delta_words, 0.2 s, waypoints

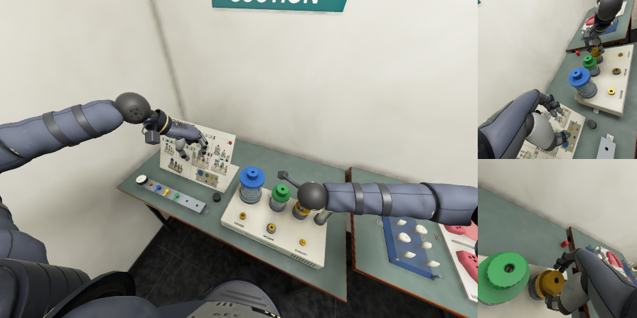R 255 558 291, 0 100 0, 74 0 67, 51, tips 14 13 124, 23 79 125, 6 79 125, -10 41 62, -22 40 56. L -155 391 387, 0 100 0, -88 0 -48, 34, tips 15 -22 125, 24 -71 125, 7 -71 126, -10 -41 65, -21 -39 60. Base. Camera 1471, 0 73 68, 100 0 0

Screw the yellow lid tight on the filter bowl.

R near 1 ccw 26 open 1t499499500i500500500m500501500r500499503l501499504 L right 0 close 1t500500500i500500500m500500500r500500499l500500500 B500500500
